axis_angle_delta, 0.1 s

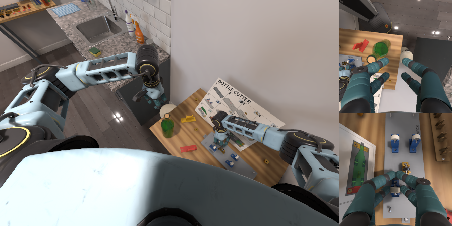R 341 -289 62, -30 -42 -86, -81 59 0, 0, tips 19 -6 130, 19 7 130, -19 17 131, -19 -18 131. L 377 138 354, 1 0 -100, 51 86 1, 26, tips 18 21 131, 19 -21 131, -19 -21 131, -19 20 131. Base. Camera 115 14 804, 43 10 -90, 22 -98 0

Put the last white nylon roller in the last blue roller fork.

right position: 0.0 0.0 0.0; thumb: 0.0 0.2 0.0; index: 0.0 -0.3 -0.1; middle: 0.0 -0.5 -0.2; ring: 0.0 0.4 -0.1
left thumb: 0.0 0.0 0.0; index: 0.0 0.0 0.0; middle: 0.0 -0.1 0.0; ring: 0.0 0.0 0.0
base: 0.0 0.0 0.0
